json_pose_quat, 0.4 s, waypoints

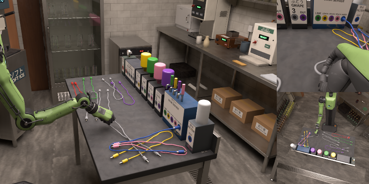R 604 -175 32, 25 36 -90, 82 -58 0, 0, tips 18 37 107, 19 53 109, 7 44 67, -10 41 60. Base. Camera 194 -1440 845, 38 82 -42, 91 -41 4
{"arm": {"position": [0.604, -0.175, 0.032], "rotation": [0.103, -0.865, -0.449, -0.199], "gripper": 0.000, "thumb": [0.018, 0.037, 0.107], "index": [0.019, 0.053, 0.109], "middle": [0.007, 0.044, 0.067], "ring": [-0.010, 0.041, 0.060]}, "base": [0.000, 0.000, 0.000]}

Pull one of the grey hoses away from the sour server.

{"arm": {"position": [0.604, -0.175, 0.039], "rotation": [0.104, -0.865, -0.449, -0.199], "thumb": [0.018, 0.040, 0.106], "index": [0.020, 0.048, 0.106], "middle": [0.007, 0.044, 0.068]}}
